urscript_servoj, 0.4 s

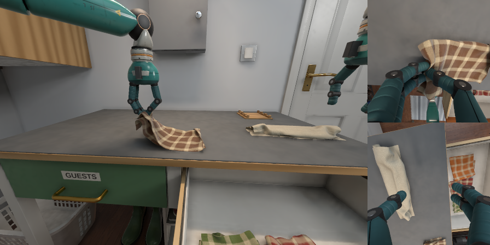R joints 103 84 -75 88 -80 89 35, 542 -381 313, 1 1 -100, -99 12 -1, 84, tips 0 -51 146, 12 50 146, -12 50 146. L joints 110 53 -80 79 -84 86 -40, 590 153 267, 1 1 -100, -1 -100 -1, 0, tips 0 3 142, 12 -7 145, -12 -7 145. Torso joints 408. Base. Head 4 17. Camera 192 7 360, 95 7 -29, 7 -100 0
servoj([1.8034, 1.4698, -1.3018, 1.5349, -1.3916, 1.5494, 0.6042]) # right
rq_move(86) # right
set_thumb([0.000, -0.051, 0.146]) # right
set_index([0.012, 0.050, 0.146]) # right
set_middle([-0.012, 0.050, 0.146]) # right
servoj([1.9263, 0.9166, -1.4020, 1.3737, -1.4618, 1.4998, -0.7028]) # left
rq_move(255) # left
set_thumb([0.000, 0.003, 0.142]) # left
set_index([0.012, -0.007, 0.145]) # left
set_middle([-0.012, -0.007, 0.145]) # left
set_torso([0.408])
set_base([0.000, 0.000, 0.0000])
set_head([0.0697, 0.2970])

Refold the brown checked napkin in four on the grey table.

rq_move(87) # right
set_middle([-0.012, 0.049, 0.146]) # right
servoj([1.9483, 0.8312, -1.4269, 1.3491, -1.4948, 1.5248, -0.6685]) # left
set_thumb([0.000, -0.014, 0.132]) # left
set_index([0.012, 0.008, 0.138]) # left
set_middle([-0.012, 0.007, 0.137]) # left
